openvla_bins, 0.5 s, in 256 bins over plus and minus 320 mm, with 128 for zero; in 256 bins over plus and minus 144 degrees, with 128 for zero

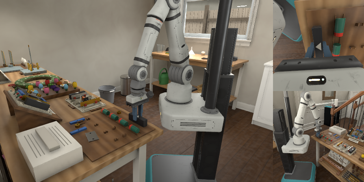R 6 129 914, 0 94 33, -73 23 -65, 25. Base. Camera 459, 0 -94 -33

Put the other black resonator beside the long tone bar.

107 109 137 128 114 123 0 128 128 128
